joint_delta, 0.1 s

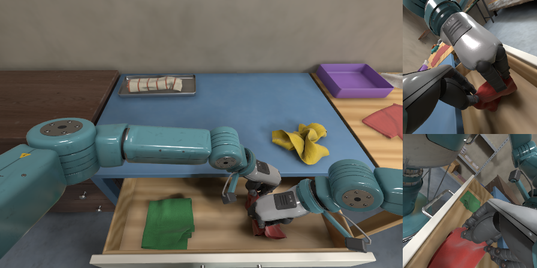R joints 74 67 -95 133 76 -39 -25, 329 -151 773, 0 4 -100, 7 100 4, 2, tips 14 33 125, 22 49 125, 4 51 125. L joints 82 3 -96 89 68 -44 3, 408 -158 772, 0 -4 -100, -8 100 -4, 0, tips 17 -35 124, 21 -50 125, 4 -50 125. Torso joints 219. Base. Head 0 49. Camera 184 0 1269, 66 0 -75, 0 -100 0

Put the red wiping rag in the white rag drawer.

R497456479488439511559498t502519494i498490496m501495497 L489535492524491511493500t499487496i498509497m500504498 T499 B500500500
